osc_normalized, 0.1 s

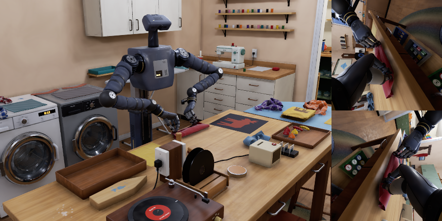R 323 -82 29, 57 3 -82, -5 100 0, 0, tips 16 43 124, 23 52 126, 7 51 127, -13 47 121, -28 49 109. L 313 105 29, 56 3 -82, -6 100 0, 0, tips 15 -39 125, 22 -50 126, 3 -48 126, -13 -47 122, -28 -49 109. Base. Camera 1618 -1371 734, -70 65 -30, 69 73 -2

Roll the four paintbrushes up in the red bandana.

[-0.004, 0.005, -0.003, 0.000, 0.000, 0.000, 1.00, 0.000, 0.000, 0.000, 0.000, 0.000, 0.000, 0.000, 0.000, 0.000, 0.000, 0.000, 0.000, 0.000, 0.000, 0.000, -0.004, 0.006, -0.004, 0.000, 0.000, 0.000, 1.00, 0.000, 0.000, 0.000, 0.000, 0.000, 0.000, 0.000, 0.000, 0.000, 0.000, 0.000, 0.000, 0.000, 0.000, 0.000, 0.000, 0.000, 0.000]
